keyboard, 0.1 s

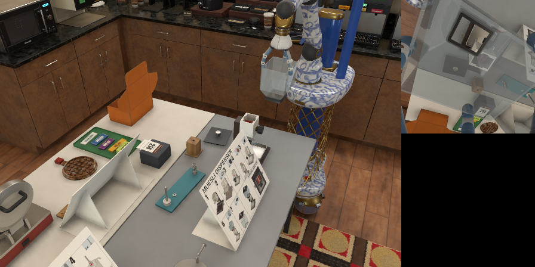R 341 696 1461, 1 100 0, -54 0 -84, 132, tips 0 -72 148, 70 39 147, -60 34 148. Base. Camera 1924, -1 59 81, 100 2 0

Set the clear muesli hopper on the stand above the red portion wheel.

> x15 B 3 -10 1.4
